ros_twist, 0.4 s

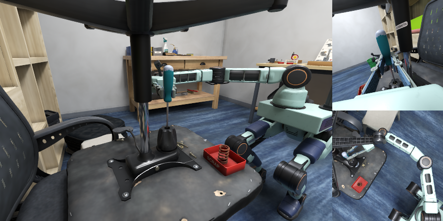R 706 -43 774, 37 93 0, 93 -37 2, 21. Base. Camera 942 390 886, -45 -83 -33, -88 47 0

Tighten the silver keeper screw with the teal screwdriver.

twist: {linear: {x: -0.010, y: 0.007, z: -0.001}, angular: {x: 0.01, y: 0.00, z: -0.89}}
gripper: {position: 0.000}
cmd_vel: {linear: {x: 0.000, y: 0.000}, angular: {z: 0.000}}
